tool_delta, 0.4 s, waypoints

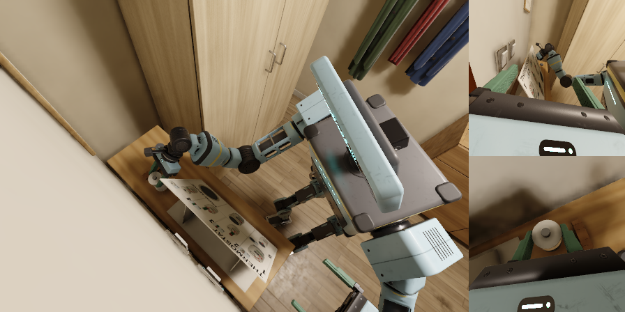R -257 822 351, -52 76 -38, -58 0 81, 53. L 217 584 -5, -69 7 72, 72 -4 69, 110. Base. Camera 921, 5 87 49, 100 -6 0

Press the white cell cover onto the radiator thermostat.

R496500497500500500490 L500500500
